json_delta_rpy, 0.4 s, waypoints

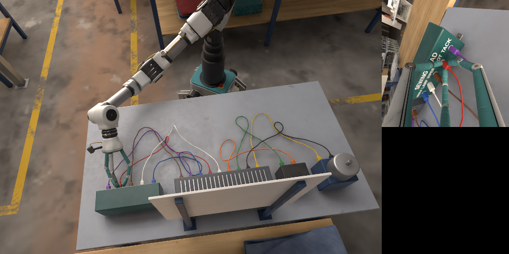R 62 -1037 57, 45 -64 -62, -35 50 -79, 17, tips 0 -15 199, 13 7 200, -13 7 200. Base. Camera 506 -1121 1039, -27 40 -87, 88 47 -6

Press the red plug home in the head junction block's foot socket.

{"arm": {"position": {"x": 0.8, "y": 0.4, "z": -2.7}, "rotation": {"roll": 0.0, "pitch": 0.0, "yaw": -0.1}, "grip": 0.00, "thumb": {"thumb_x": 0.0, "thumb_y": 16.1, "thumb_z": -4.6}, "index": {"index_x": -21.6, "index_y": -11.9, "index_z": -8.6}, "middle": {"middle_x": 20.9, "middle_y": -11.1, "middle_z": -7.5}}, "base": {"forward": -0.1, "left": 0.2, "turn_left": 0.0}}
